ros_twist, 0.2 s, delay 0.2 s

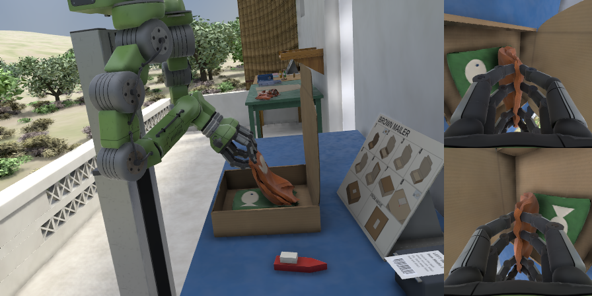R 321 -62 176, 71 0 -71, -71 0 -71, 2, tips 19 -8 148, 18 10 146, -18 10 146, -18 -8 147. L 321 49 176, 71 0 -71, 71 1 71, 2, tips 18 7 147, 18 -11 147, -18 -8 146, -18 9 147. Base. Camera 397 -1215 544, -14 95 -26, 99 11 -12

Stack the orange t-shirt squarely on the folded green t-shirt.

right_twist: {linear: {x: -0.051, y: -0.001, z: -0.080}, angular: {x: -0.02, y: -0.08, z: 0.00}}
right_gripper: {position: 0.000}
right_thumb: {thumb_x: 0.000, thumb_y: 0.000, thumb_z: 0.000}
right_index: {index_x: 0.000, index_y: 0.000, index_z: 0.000}
right_middle: {middle_x: 0.000, middle_y: 0.000, middle_z: 0.000}
right_ring: {ring_x: 0.000, ring_y: 0.000, ring_z: 0.000}
left_twist: {linear: {x: -0.050, y: -0.002, z: -0.077}, angular: {x: 0.02, y: -0.09, z: 0.00}}
left_gripper: {position: 0.000}
left_thumb: {thumb_x: 0.000, thumb_y: 0.000, thumb_z: 0.000}
left_index: {index_x: 0.000, index_y: 0.000, index_z: 0.000}
left_middle: {middle_x: 0.000, middle_y: 0.000, middle_z: 0.000}
left_ring: {ring_x: 0.000, ring_y: 0.000, ring_z: 0.000}
cmd_vel: {linear: {x: 0.000, y: 0.000}, angular: {z: 0.00}}
